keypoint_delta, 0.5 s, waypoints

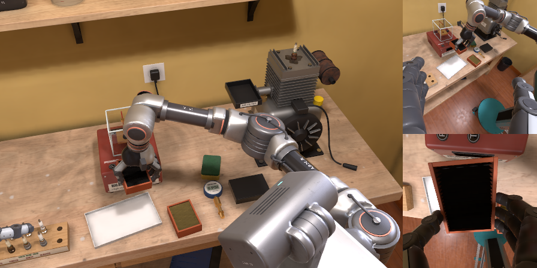R -204 947 849, -15 98 11, 91 9 40, 75, tips 0 -49 145, 23 44 146, 0 44 147, -23 44 147. L -392 648 477, 48 48 73, 87 -16 -46, 126, tips 0 76 145, 23 -74 147, 0 -74 147, -23 -74 147. Base. Camera 2012, -1 68 74, 100 1 0

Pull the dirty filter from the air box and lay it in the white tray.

R432587471547513480520496470t500517499i500491499m500490499r500490499 L500500499500500501500500501
